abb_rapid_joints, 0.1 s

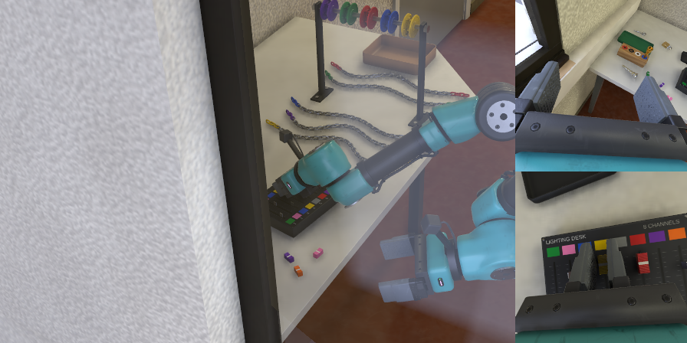R joints -12 85 44 -84 38 -89, 959 -51 56, 69 -26 -68, -36 -93 -1, 17. L joints 8 20 130 12 -52 154, 589 407 286, 94 22 -26, 23 -97 0, 94. Camera 344 1429 1261, 34 -74 -58, -93 -36 -8
T_ROB_R: MoveAbsJ [-12.1,85.4,43.7,-84.1,38.0,-89.2], vmax, fine, tool0;
T_ROB_R: g_MoveTo 16.6;
T_ROB_L: MoveAbsJ [8.0,20.2,130.4,11.7,-51.5,154.4], vmax, fine, tool0;
T_ROB_L: g_MoveTo 94.0;

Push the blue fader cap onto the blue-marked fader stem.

T_ROB_R: MoveAbsJ [-12.1,85.4,43.8,-84.1,38.0,-89.2], vmax, fine, tool0;
T_ROB_R: g_MoveTo 25.8;
